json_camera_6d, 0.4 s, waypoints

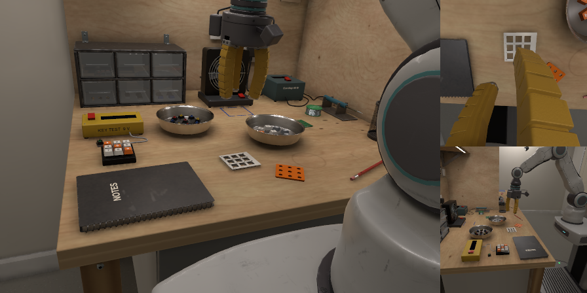R 36 -105 624, -9 88 47, 76 -25 61, 41. Camera 316, 7 -91 -42
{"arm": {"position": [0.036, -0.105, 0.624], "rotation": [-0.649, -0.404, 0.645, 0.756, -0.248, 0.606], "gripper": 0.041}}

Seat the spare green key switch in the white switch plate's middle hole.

{"arm": {"position": [-0.123, -0.086, 0.654], "rotation": [-0.836, -0.362, 0.413, 0.534, -0.360, 0.765], "gripper": 0.035}}
